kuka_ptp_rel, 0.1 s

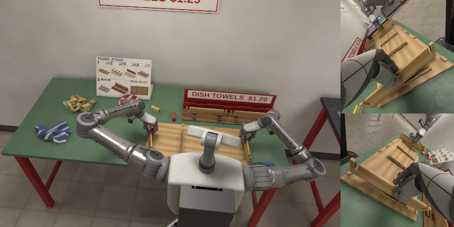R joints 31 64 -18 120 102 -83 -40, 516 -280 88, 0 0 -100, -1 100 0, 2, tips 17 40 134, 28 58 135, 7 59 135, -10 59 131. L joints 70 88 -76 117 127 -53 -61, 514 320 86, 0 0 -100, 0 100 0, 2, tips 17 -41 134, 21 -60 136, 6 -58 135, -11 -56 131. Torso joints 643. Base. Camera -608 98 1363, 71 6 -70, 10 -99 1

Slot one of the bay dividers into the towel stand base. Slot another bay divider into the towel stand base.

R: PTP_REL {A1 -0.11, A2 0.08, A3 0.04, A4 0.05, A5 -0.17, A6 0.20, A7 0.41}
R: GRIP(0.0)
L: PTP_REL {A1 -0.39, A2 -0.11, A3 0.42, A4 -0.60, A5 1.13, A6 -0.43, A7 -1.35}
L: GRIP(0.0)
